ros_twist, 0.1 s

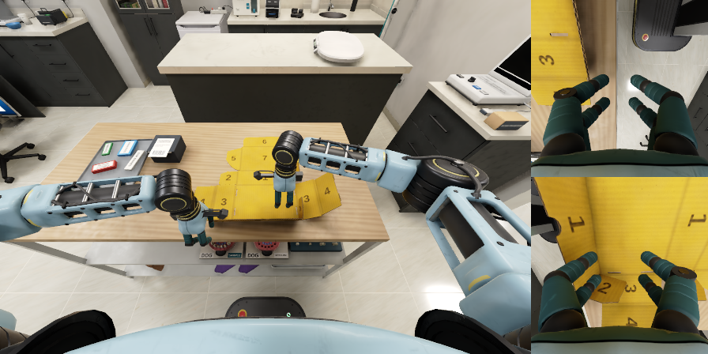R 459 -56 88, 0 0 -100, 100 1 0, 56, tips 19 -36 131, 19 36 131, -19 36 131, -19 -35 131. L 331 184 94, 0 0 -100, -100 -1 0, 27, tips 19 22 131, 19 -21 131, -19 -22 131, -19 22 131. Base. Head 0 52. Camera 128 1 620, 61 0 -79, 0 -100 0

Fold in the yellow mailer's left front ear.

right_twist: {linear: {x: -0.005, y: 0.004, z: -0.175}, angular: {x: -0.01, y: 0.02, z: 0.06}}
right_gripper: {position: 0.057}
right_thumb: {thumb_x: 0.000, thumb_y: 0.000, thumb_z: 0.000}
right_index: {index_x: 0.000, index_y: 0.000, index_z: 0.000}
right_middle: {middle_x: 0.000, middle_y: 0.000, middle_z: 0.000}
right_ring: {ring_x: 0.000, ring_y: 0.000, ring_z: 0.000}
left_twist: {linear: {x: -0.001, y: 0.000, z: -0.114}, angular: {x: 0.00, y: 0.00, z: 0.00}}
left_gripper: {position: 0.028}
left_thumb: {thumb_x: 0.000, thumb_y: 0.000, thumb_z: 0.000}
left_index: {index_x: 0.000, index_y: 0.000, index_z: 0.000}
left_middle: {middle_x: 0.000, middle_y: 0.000, middle_z: 0.000}
left_ring: {ring_x: 0.000, ring_y: 0.000, ring_z: 0.000}
cmd_vel: {linear: {x: 0.000, y: 0.000}, angular: {z: 0.00}}
head: {pan: 0.00, tilt: 0.00}
